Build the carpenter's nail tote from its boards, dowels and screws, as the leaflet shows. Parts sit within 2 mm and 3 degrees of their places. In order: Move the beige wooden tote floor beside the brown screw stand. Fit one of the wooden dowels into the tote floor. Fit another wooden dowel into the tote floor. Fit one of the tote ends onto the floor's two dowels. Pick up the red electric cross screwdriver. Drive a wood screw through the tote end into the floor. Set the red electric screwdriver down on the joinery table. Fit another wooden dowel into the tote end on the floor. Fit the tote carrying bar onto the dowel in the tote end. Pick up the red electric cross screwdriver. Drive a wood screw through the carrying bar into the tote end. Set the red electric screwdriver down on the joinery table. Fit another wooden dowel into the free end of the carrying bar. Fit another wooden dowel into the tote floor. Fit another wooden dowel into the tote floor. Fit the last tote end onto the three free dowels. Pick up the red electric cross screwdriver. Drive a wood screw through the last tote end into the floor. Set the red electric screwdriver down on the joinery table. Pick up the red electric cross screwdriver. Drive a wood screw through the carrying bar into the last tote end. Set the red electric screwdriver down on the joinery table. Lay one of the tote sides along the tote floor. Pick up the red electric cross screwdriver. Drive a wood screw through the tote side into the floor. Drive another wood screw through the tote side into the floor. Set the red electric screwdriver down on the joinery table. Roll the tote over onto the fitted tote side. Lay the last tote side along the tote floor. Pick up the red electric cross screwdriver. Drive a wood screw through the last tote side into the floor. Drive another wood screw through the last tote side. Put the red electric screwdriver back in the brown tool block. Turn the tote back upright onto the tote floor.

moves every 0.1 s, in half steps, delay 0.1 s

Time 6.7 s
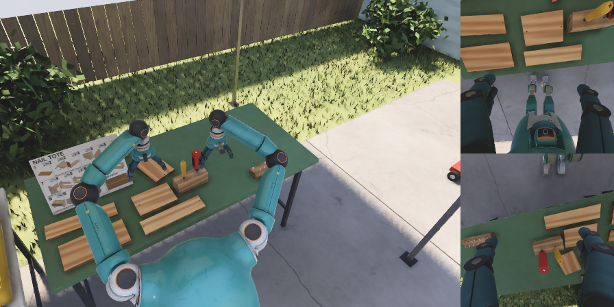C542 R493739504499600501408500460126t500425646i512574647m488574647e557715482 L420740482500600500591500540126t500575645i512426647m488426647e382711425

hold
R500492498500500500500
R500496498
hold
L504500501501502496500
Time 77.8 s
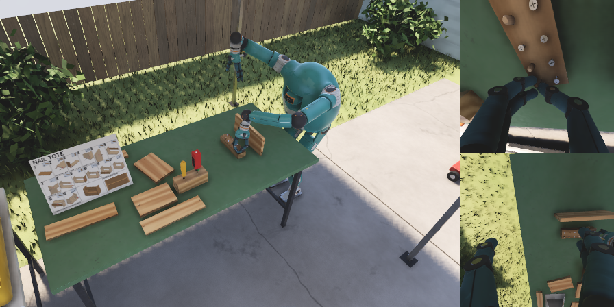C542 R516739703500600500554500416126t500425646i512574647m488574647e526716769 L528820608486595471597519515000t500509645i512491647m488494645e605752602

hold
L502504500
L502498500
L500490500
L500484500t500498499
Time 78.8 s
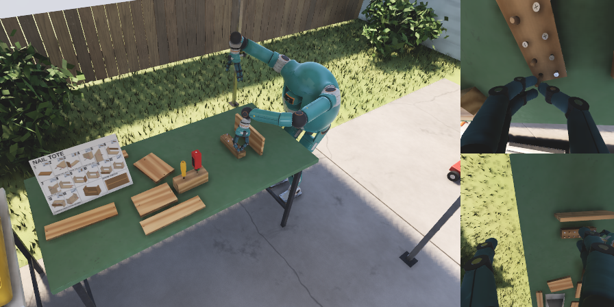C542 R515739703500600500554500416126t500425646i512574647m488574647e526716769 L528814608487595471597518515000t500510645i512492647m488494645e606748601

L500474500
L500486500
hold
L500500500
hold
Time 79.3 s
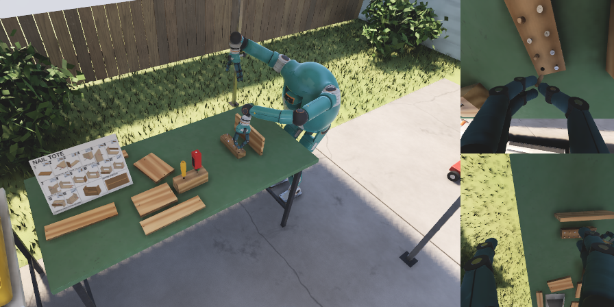C542 R515740703500600500554500416126t500425646i512574647m488574647e526716769 L528810608487595471597518515000t500510645i512492647m488494645e606746601

hold
hold
L500502500
hold
hold
L500502500
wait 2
R492502485493510493500t500508500i500492500m500492500
R487504471486520485500t500512500i500488500m500488500e499500494
R484506463483524483500t500511500i500489500m500489500
R482504460481526482500t500509499i500490499m500490499
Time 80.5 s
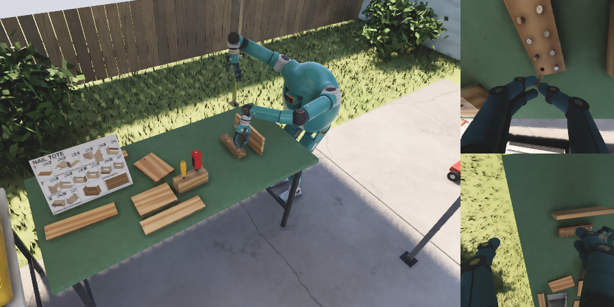C542 R514740699507600493546491412113t500434646i512564647m488564647e525716767 L528810608487595471597518515000t500510645i512492647m488494645e606746601

R482506460481526482500t500507500i500489500m500489500
R484506461479526482500t500506500i500489500m500489500
R486508461479526482500t500506500i500488500m500488500
R488510461481526481500t500507500i500489500m500489500
R492512464484524477500t500507500i500489500m500489500
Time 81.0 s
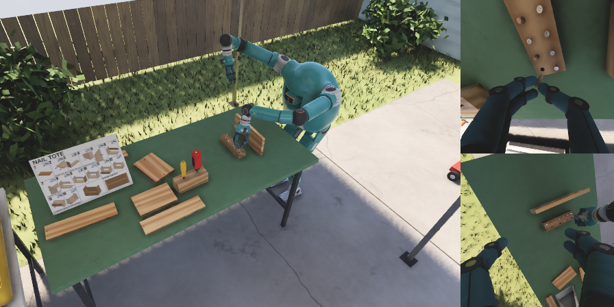C542 R510741687519594472520468407086t500445646i512548647m488548647e524721766 L528810608487595471597518515000t500510645i512492647m488494645e606746601

R493514468484524475500t500508500i500488500m500488500
R495518471484524475500t500508500i500490500m500490500
R499518471486522475500t500509500i500495500m500495500
R501520472486522473500t500509500i500496500m500496500
R503522472486522473500t500510500i500498500m500498500
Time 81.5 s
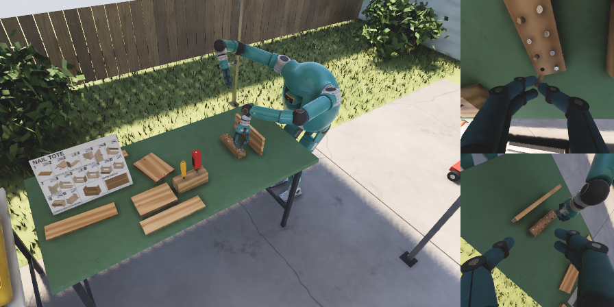C542 R509745678532583454491455411061t500457646i512535647m488535647e522727767 L528810608487595471597518515000t500510645i512492647m488494645e606746601

R504524474486522473500t500504499i500494499m500494499e499522520
R506524477484522473500t500516497i500486497m500486497
R508528477487520471500t500504499i500498499m500498499
R512530476489516468500t500500501i500504501m500504501
R516534478490514466500t500495501
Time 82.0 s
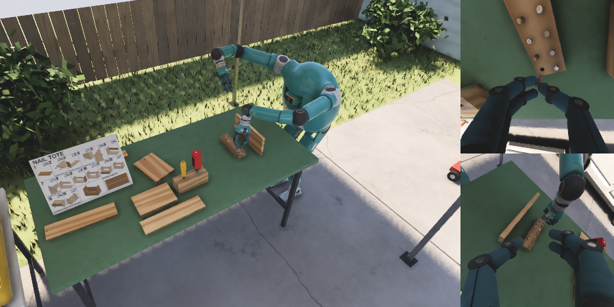C542 R511752671542566438461451422040t500470644i512527645m488527645e521735771 L528810608487595471597518515000t500510645i512492647m488494645e606746601

R518536481489514468500
R519536483489514468500i500502500m500502500
R519538483490514466500
R521538483489514468500
R523538486489514468500e503558517
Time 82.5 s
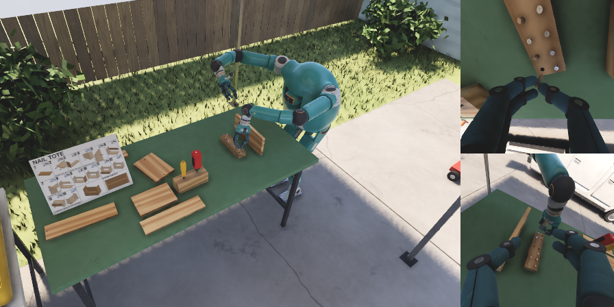C542 R517761666551545426437461433050t500466645i512533647m488533647e521746775 L528810608487595471597518515000t500510645i512492647m488494645e606746601

R529544487492510466500e506576513
R533550487492506464500e509588506
R535552488492506464500e515592505
R536552490492506464500e522596504
R538552492492504462500e528600503
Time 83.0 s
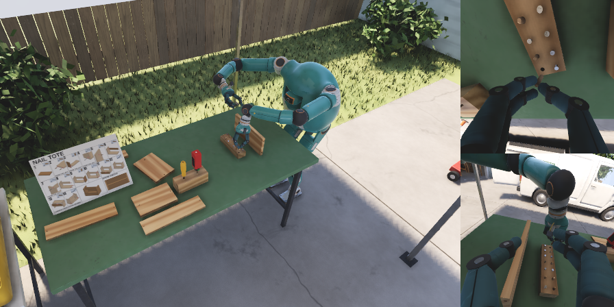C542 R525773662555522420422479441050t500466645i512533647m488533647e524769777 L528810608487595471597518515000t500510645i512492647m488494645e606746601

R538550492492504464500e535602500
R534546492493504468500e537592498
R528536493494504475500e535574496
R515522496496502485500
R504508499
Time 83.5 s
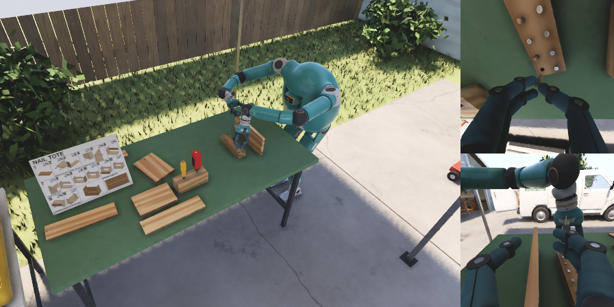C542 R534784660555501417417500445050t500466645i512533647m488533647e532790777 L528810608487595471597518515000t500510645i512492647m488494645e606746601

hold
R500500500500500500500
R500502500
R502520502e511518498
R504538503e521534494
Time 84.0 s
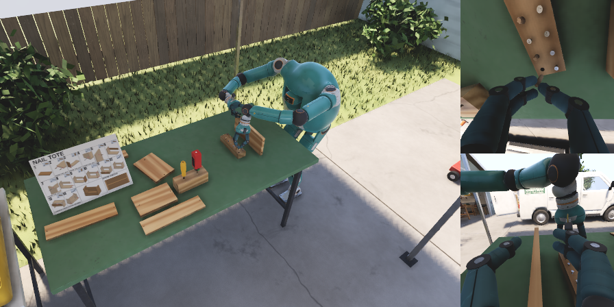C542 R534786660555500417417500445050t500466645i512533647m488533647e533792777 L528810608487595471597518515000t500510645i512492647m488494645e606746601

R504550503
R504554503
R504556501
R502554500
R500550500
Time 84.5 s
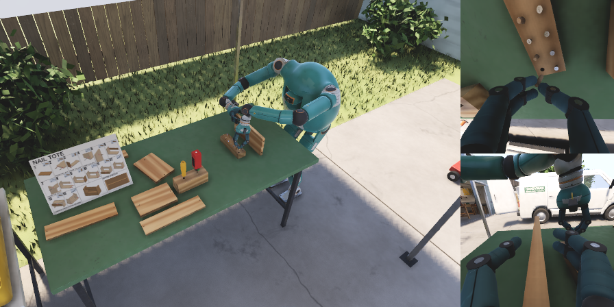C542 R534800661555500417417500445050t500466645i512533647m488533647e539800775 L528810608487595471597518515000t500510645i512492647m488494645e606746601

R500548500
R503532494
R506516491
R505504493
hold
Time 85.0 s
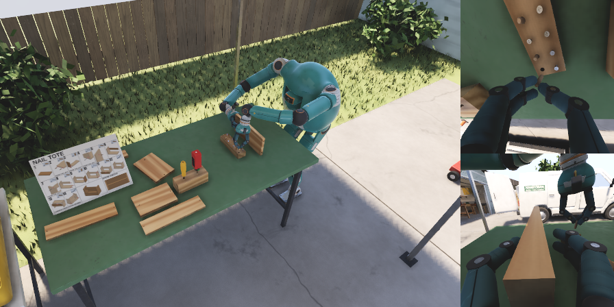C542 R535807659555500417417500445050t500466645i512533647m488533647e541803773 L528810608487595471597518515000t500510645i512492647m488494645e606746601

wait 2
Rt500508500i500492500m500492500
Rt500504500i500497500m500497500
Rt500518496i500486497m500486497
Rt500505500i500495500m500495500
Rt500503501i500496501m500496501
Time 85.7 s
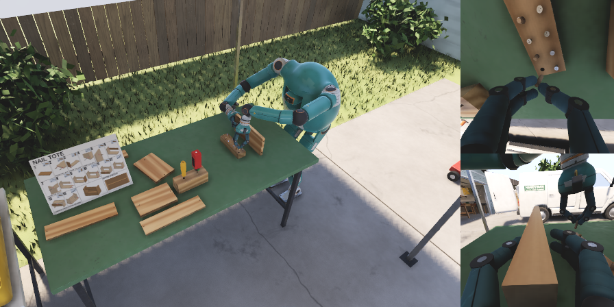C542 R535807659555500417417500445031t500477644i512524645m488524645e541803773 L528810608487595471597518515000t500510645i512492647m488494645e606746601

Rt500504500i500497500m500497500
Rt500520492i500485495m500485495
Rt500505499i500495499m500495499
Rt500494502i500503501m500503501
Rt500489504m500506503
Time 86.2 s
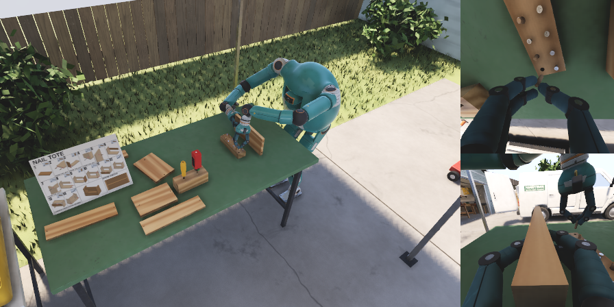C542 R535807659555500417417500445016t500484643i512518645m488517645e541803773 L528810608487595471597518515000t500510645i512492647m488494645e606746601

Ri500504502m500505502
Rt500497501i500502501m500502501
Rt500501500
hold
hold
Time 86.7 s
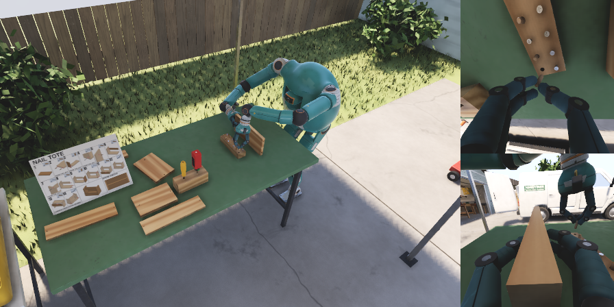C542 R535807659555500417417500445029t500476646i512522647m488522647e541803773 L528810608487595471597518515000t500510645i512492647m488494645e606746601

L500486488510496500500
L502474478524490502500
L501466470530488503500
L501466468532488503500
L501464470534488504500
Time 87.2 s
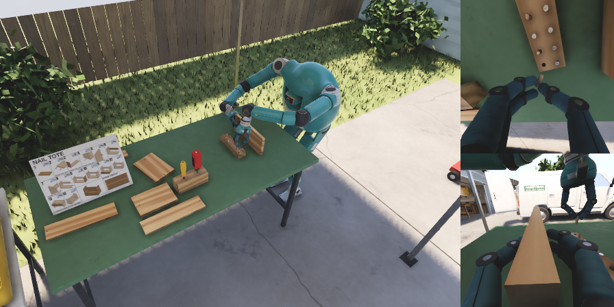C542 R535807659555500417417500445028t500477646i512522647m488522647e541803773 L528805604487598487596516524000t500510645i512492647m488494645e610745597

L503466470534488504500
L509470473532488503500
L514474476532488503500
L518480481531488509500
L521486485530488517500
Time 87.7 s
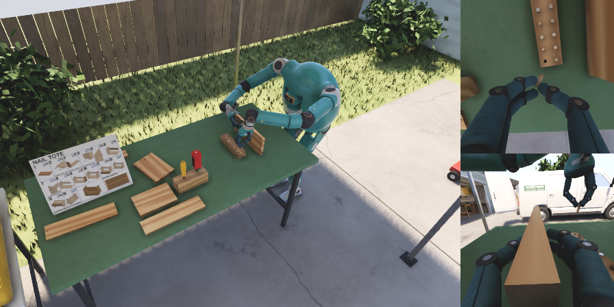C542 R535807659555500417417500445028t500477646i512522647m488522647e541803773 L530796597482597515591510539000t500510645i512492647m488494645e616747592

R500500500 L524492488527488521500
L528494491527488521500e570518459
L530496493529488519500
L534496494529488519500
L533498496527488521500
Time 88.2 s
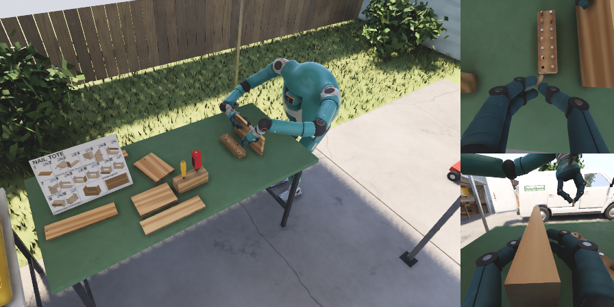C542 R535807659555500417417500445028t500477646i512522647m488522647e541803773 L537794595462585536584515553000t500510645i512492647m488494645e635753582

L535502496527488519500
L537504498528490517500
L540506501526492517500
L550512504528494517500
L559518508530494517500
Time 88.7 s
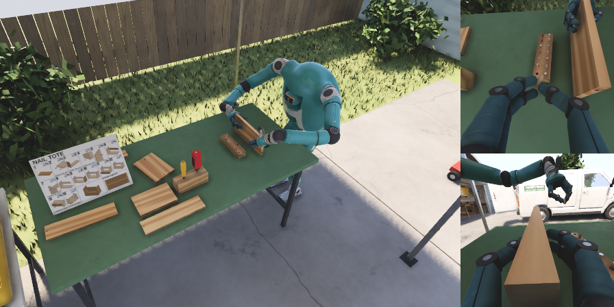C542 R535807659555500417417500445028t500477646i512522647m488522647e541803773 L547794595445567550575515564000t500510645i512492647m488494645e655761578

L563522511531494518500
L563524513532494516500e582532506
L562526515532494516500e580532510
L562526515531494518500e576548519
L560528514531494518500e572572531
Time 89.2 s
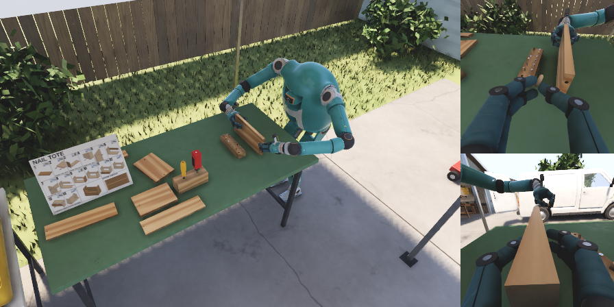C542 R535807659555500417417500445028t500477646i512522647m488522647e541803773 L564800599433541562570506572000t500510645i512492647m488494645e677771580

L554524515530494515500e560582539
L533530518521498510500e535572534
L507524517e510552524
L496516511502500500500e498528512
Le499510504
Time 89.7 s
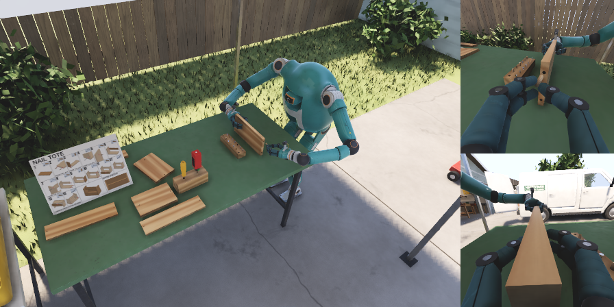C542 R535807659555500417417500445028t500477646i512522647m488522647e541803773 L572806604428523565567500574000t500510645i512492647m488494645e686786587

L500500500
hold
hold
L497500506
L494498513
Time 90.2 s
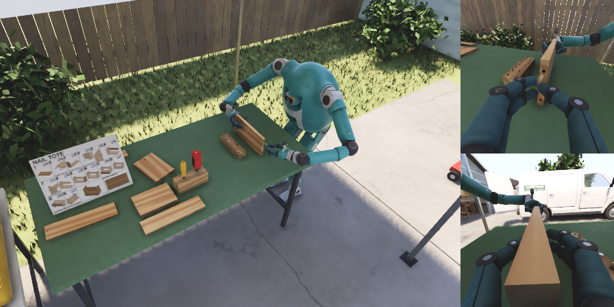C542 R535807659555500417417500445028t500477646i512522647m488522647e541803773 L572806604427523565567500574000t500510645i512492647m488494645e686786587

L493498517498498500500
L493498515
L496500510
hold
hold
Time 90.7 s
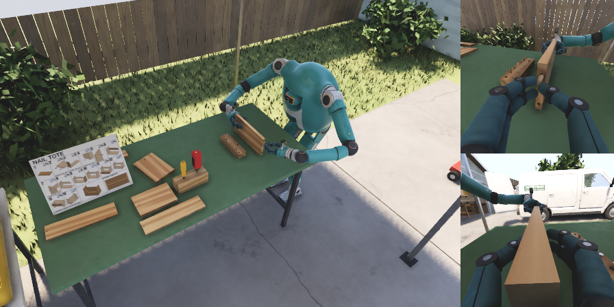C542 R535807659555500417417500445028t500477646i512522647m488522647e541803773 L571806607427523564566501575000t500510645i512492647m488494645e685786587

hold
L498500502
L493502503502498500500
L493502505
L495502505
hold
L497500504
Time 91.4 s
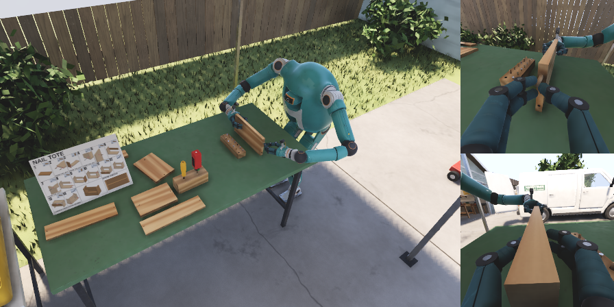C542 R535807659555500417417500445028t500477646i512522647m488522647e541803773 L569806608426523564565500576000t500510645i512492647m488494645e685787588

L497500504
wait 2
Lt500499500i500502499
Lt500501500i500501500
Lt500502500i500498500m500498500
Lt500503500i500497500m500497500
Lt500504500i500496500m500495500
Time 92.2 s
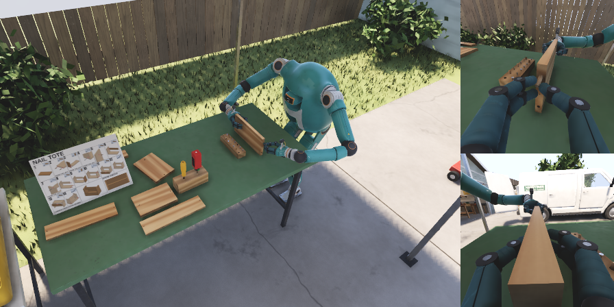C542 R535807659555500417417500445028t500477646i512522647m488522647e541803773 L569806609426523564565500576003t500512645i512490647m488493645e685787588

L500500500t500507500i500492500m500492501
Lm500492501
Lt500503501
Li500498500m500496501
hold
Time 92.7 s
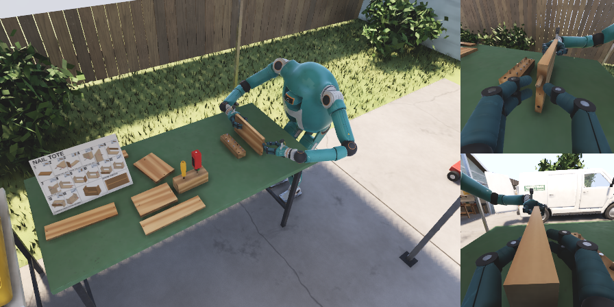C542 R535807659555500417417500445028t500477646i512522647m488522647e541803773 L569806609426523564565500576018t500518646i512483647m488484647e685787588

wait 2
L503500496t500508500i500493500m500492500
L506500491t500516500i500484500m500484500
L508500489m500485500
L508500489
L506498489
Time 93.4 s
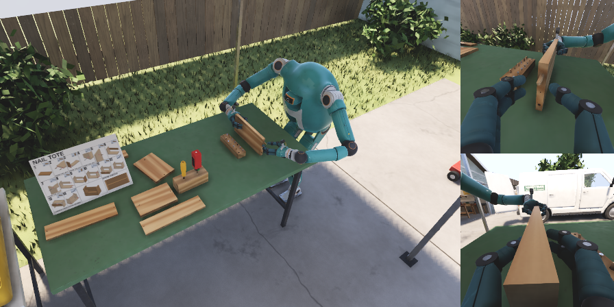C542 R535807659555500417417500445028t500477646i512522647m488522647e541803773 L570806607426523564565500576045t500532646i512469647m488470647e686787588

L506498489
L500496486500506500500
L492496485498512500500
L483496483498518498500
L476498484498522498500
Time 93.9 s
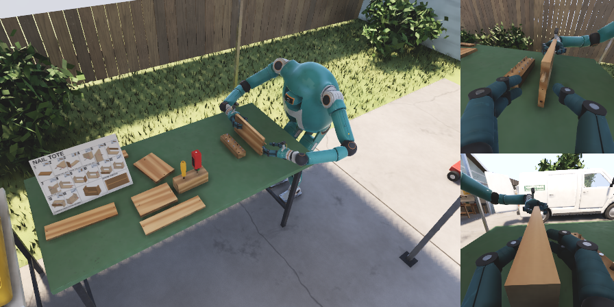C542 R535807659555500417417500445028t500477646i512522647m488522647e541803773 L570806603430523568570500572050t500534646i512467647m488467647e680787586

L474496483498524498500
L474498485498524498500
L477498490498518500500
L482498497498512500500
hold
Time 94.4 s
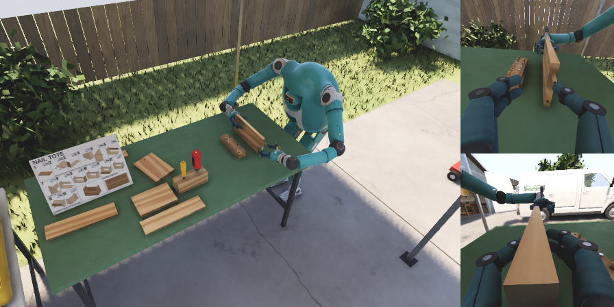C542 R535807659555500417417500445028t500477646i512522647m488522647e541803773 L564805600445525580582500557050t500534646i512467647m488467647e663786585

hold
L500502500
hold
hold
L497500506
R500500498 L496500510
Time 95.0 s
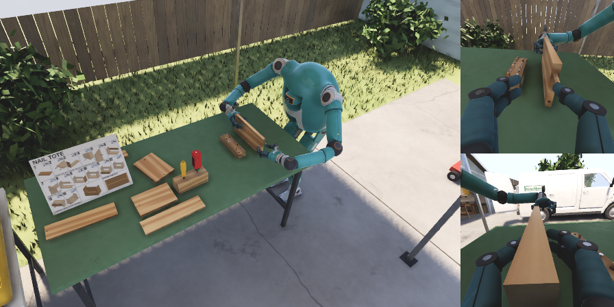C542 R535807659555500417417500445028t500477646i512522647m488522647e541803773 L563805600446525580583500556050t500534646i512467647m488467647e662786585

L497500508
hold
Lt500501500
hold
R502500498 L498500502500500500500
R505500495 L495500507
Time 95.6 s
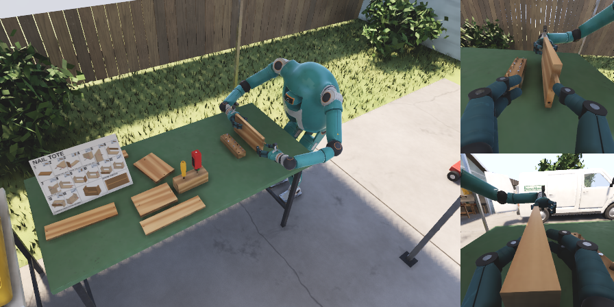C542 R535807659555500417417500445028t500477646i512522647m488522647e541803773 L563805601446525581583500555050t500534646i512467647m488467647e662786585

R508500489 L492500513
R511500484 L491500517
R516500480500498500500 L489500518t500501500
R518500479 L486500522
R520500475e498500486 L484500524e496500501
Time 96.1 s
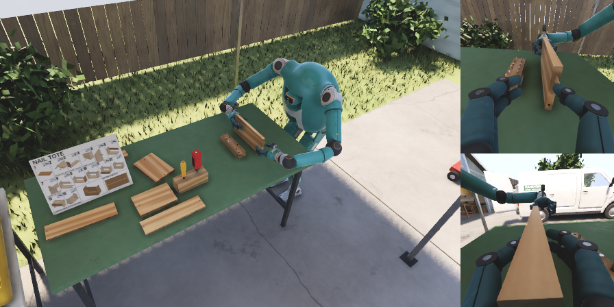C542 R536807658555501417417500445028t500477646i512522647m488522647e541803772 L562805603447526581584500555050t500534644i512467647m488467647e661787585

L484500524
Lt500502502
hold
Lt500502503
hold
Lt500502503
Lt500502503
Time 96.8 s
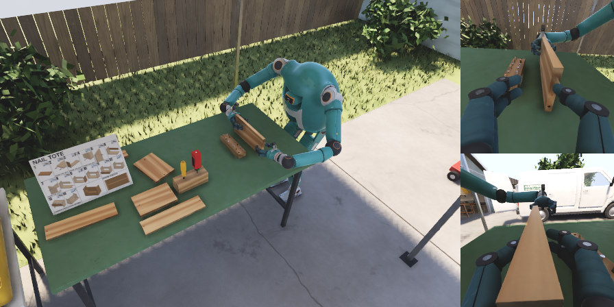C542 R536807657555501417417500445028t500477646i512522647m488522647e540803771 L562805603448526582585500553050t500534645i512467647m488467647e660786585

R519498481 Lt500502503
R522498477 L481500527
R525498472 L478500533
R530498469 L476500536
R532498467 L475500538
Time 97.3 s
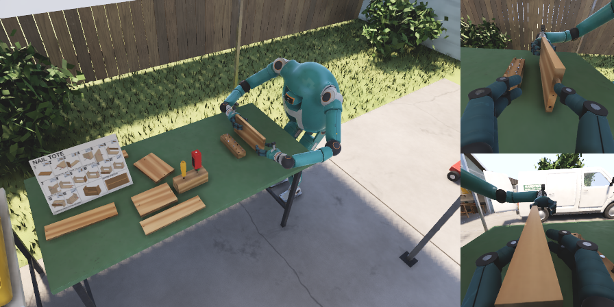C542 R536807657555501416416500445028t500477646i512522647m488522647e540803771 L562805603449526582585500553052t500536646i512467647m488467647e660786585

R532498467 Lt500499502
Lt500497502
R500500502500500500500 L500500500500500500500i500499499m500499499
L498500500t500493501m500499500
Lt500494500
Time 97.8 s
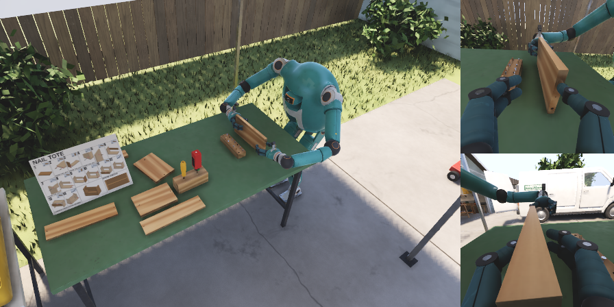C542 R535807657555501417417500445029t500477646i512522647m488522647e540803771 L562804603453526584587500549053t500537648i512467647m488467647e657785585

Lt500498498i500499500m500499500
Lt500500498
hold
L502500498
R497500504 L503500496t500501500
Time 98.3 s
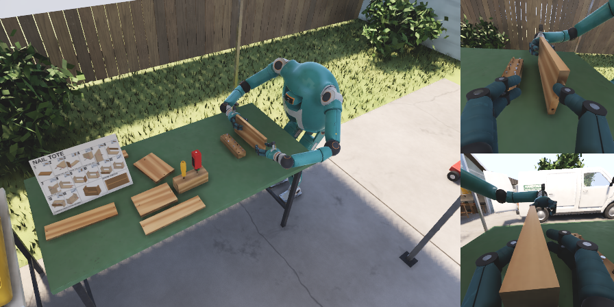C542 R536807656555501416416500445029t500477646i512522647m488522647e540803771 L562805604450527583586500552052t500535646i512466646m488466647e659786585

R495500505 L503500492
R495500505 L505500493
R497500506 L505500495
R497500506 L505500495
R497500504 L503500494
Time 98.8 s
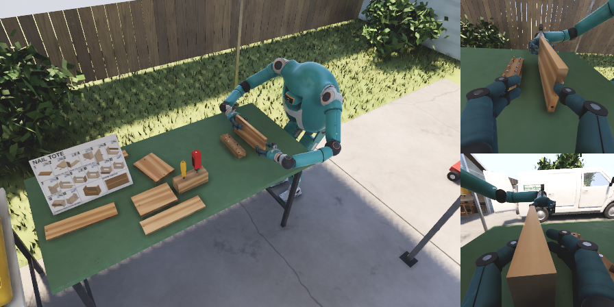C542 R535807658555501416416500445029t500477646i512522647m488522647e540803772 L563805602450527583586500552052t500535646i512466646m488466647e660785585

R498502502
hold
hold
hold
L508488489t500491500i500508500m500508500
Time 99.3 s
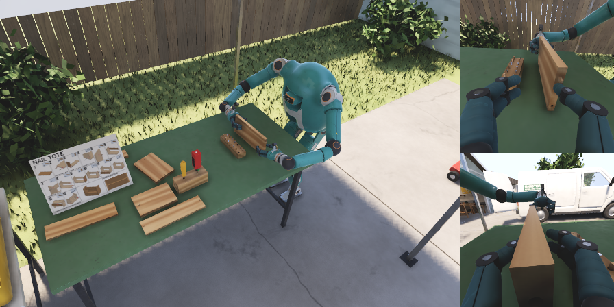C542 R534807658555501416416500445029t500477646i512522647m488522647e540803772 L563805602450527583586500552052t500535646i512466646m488466647e660785585

L511472482496500499500t500488500i500512500m500512500
L498460487485500495500t500488500i500512500m500512500
L479452503471502493500t500487500i500512500m500512500
L470448511465504490500t500495498i500503499m500503499
L467446513465504490500t500482493i500513496m500513496
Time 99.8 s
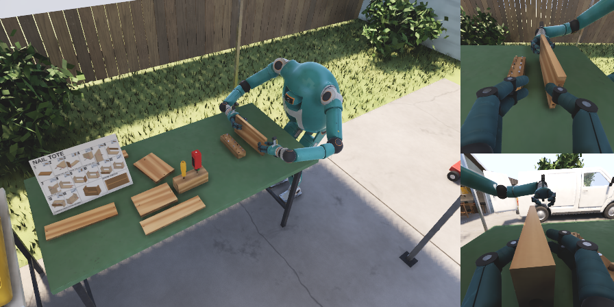C542 R535807658555501416416500445029t500477646i512522647m488522647e540803772 L561795600453543577586504550021t500519645i512480646m488480647e658775581

L465446512465504490500t500497500i500504500m500505500
L465450514463504492500t500488496i500510497m500510497
L463460516465504492500t500505503i500498502m500498502
L463472516465504490500t500495499i500504499m500504499
L465484514465504490500t500507503i500497502m500497502e455450504
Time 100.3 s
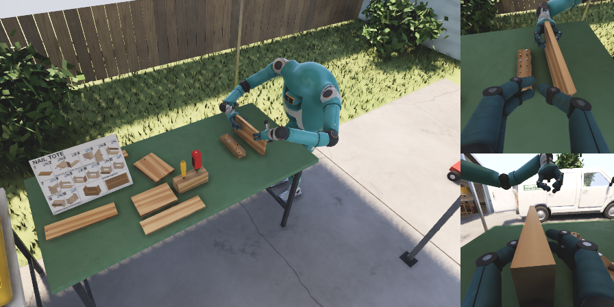C542 R535807658555501416416500445029t500477646i512522647m488522647e540803772 L551784603461570560589512544007t500511643i512487645m488487645e645761580

L467492513465502492500e456456507
L469500513465502492500
L467506515465504490500
L467510515463504490500
L469512515463504492500
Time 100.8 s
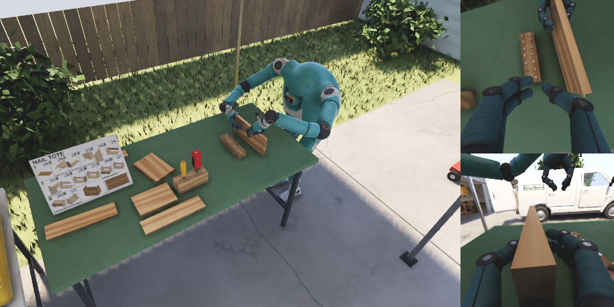C542 R534807658555501416416500445029t500477646i512522647m488522647e540803772 L543784606470589534592517536013t500516645i512485646m488486646e632752583

L469518513467504492500
L469526513469502493500
L467540515467502492500
L465554516465504492500
L465566516465504490500
